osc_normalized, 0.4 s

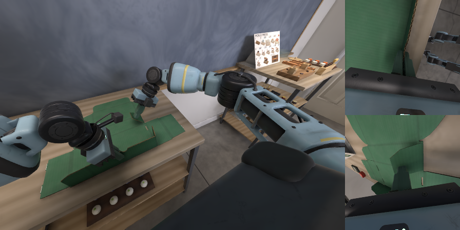R 629 -94 51, -3 61 -79, 4 -79 -61, 0. L 453 20 54, 1 -27 -96, -100 0 -1, 3. Base. Camera 186 -41 431, 64 -37 -68, -50 -87 0

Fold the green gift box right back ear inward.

[-0.077, -0.094, 0.229, -0.007, -0.247, 0.340, 1.00, 0.000, 0.000, 0.000, 0.000, 0.000, 0.000, 0.98, 0.000, 0.000, 0.000]
